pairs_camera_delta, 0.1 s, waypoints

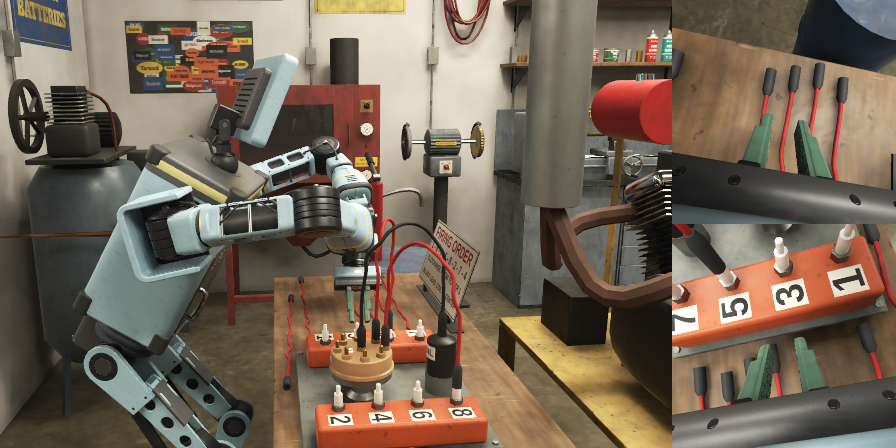R 55 221 1441, 4 92 -39, -100 1 -9, 25. L 63 126 1870, -4 68 73, 100 -1 7, 25. Base. Camera 1407, -1 -98 -22

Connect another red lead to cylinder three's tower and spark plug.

R: position x=+17 y=+10 z=+45 rotation rx=-8.5 ry=+0.1 rz=-1.2 | L: position x=-23 y=+12 z=+23 rotation rx=+8.8 ry=-0.6 rz=-0.3 | base forward=+0 left=+1 turn_left=+0.0
